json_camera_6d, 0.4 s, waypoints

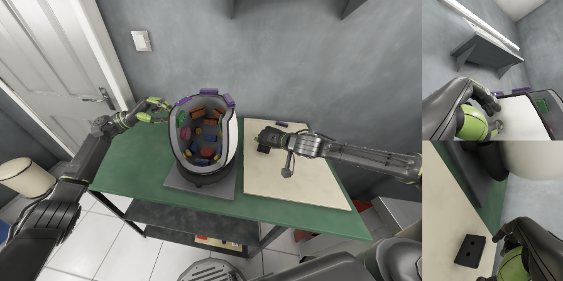R 249 7 632, 32 8 94, -88 -35 33, 43, tips 15 7 125, 15 86 126, 7 44 74, -10 40 66, -22 40 59. L -150 -88 491, 95 26 19, -30 91 29, 12, tips 15 -33 124, 23 -60 126, 6 -60 125, -10 -40 66, -21 -39 59. Base. Camera 501, 0 -73 -68
{"right": {"position": [0.249, 0.007, 0.632], "rotation": [-0.361, 0.932, 0.044, -0.876, -0.354, 0.326], "gripper": 0.043, "thumb": [0.015, 0.007, 0.125], "index": [0.015, 0.086, 0.126], "middle": [0.007, 0.044, 0.074], "ring": [-0.010, 0.040, 0.066], "little": [-0.022, 0.040, 0.059]}, "left": {"position": [-0.150, -0.088, 0.491], "rotation": [0.099, 0.331, -0.938, -0.304, 0.908, 0.288], "gripper": 0.012, "thumb": [0.015, -0.033, 0.124], "index": [0.023, -0.060, 0.126], "middle": [0.006, -0.060, 0.125], "ring": [-0.010, -0.040, 0.066], "little": [-0.021, -0.039, 0.059]}, "base": [0.000, 0.000, 0.000]}

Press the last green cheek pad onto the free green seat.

{"right": {"position": [0.252, 0.004, 0.637], "rotation": [-0.598, 0.745, -0.297, -0.776, -0.443, 0.450], "gripper": 0.042, "thumb": [0.015, 0.007, 0.125], "index": [0.014, 0.086, 0.126], "middle": [0.007, 0.044, 0.074], "ring": [-0.010, 0.040, 0.066], "little": [-0.022, 0.040, 0.059]}, "left": {"position": [-0.150, -0.089, 0.491], "rotation": [0.099, 0.331, -0.938, -0.304, 0.908, 0.288], "gripper": 0.012, "thumb": [0.015, -0.033, 0.124], "index": [0.024, -0.060, 0.126], "middle": [0.006, -0.060, 0.125], "ring": [-0.010, -0.040, 0.067], "little": [-0.021, -0.039, 0.059]}, "base": [0.000, 0.000, 0.000]}
